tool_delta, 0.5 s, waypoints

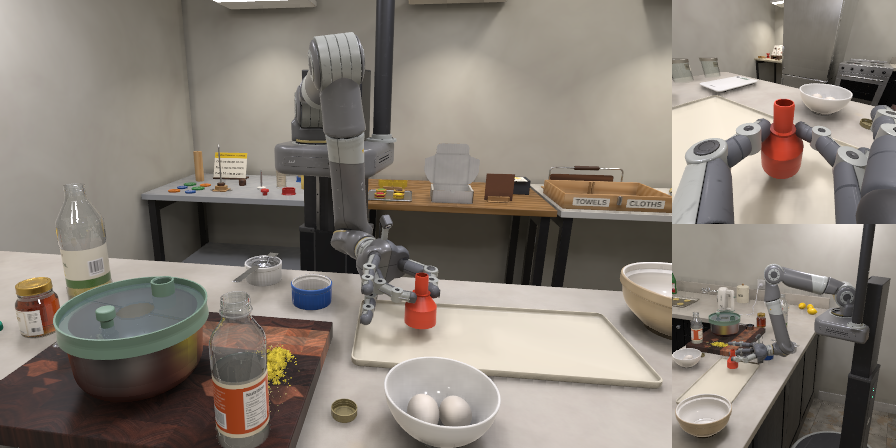R 154 359 779, 42 10 -90, -91 2 -42, 27, tips 0 -28 175, 30 110 169, 0 22 177, -30 110 169. Base. Camera 445, 0 28 96, 100 0 0

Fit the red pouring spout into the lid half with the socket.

R575532551495507569486t500507498i500489506m500488496r500498501 B500500500
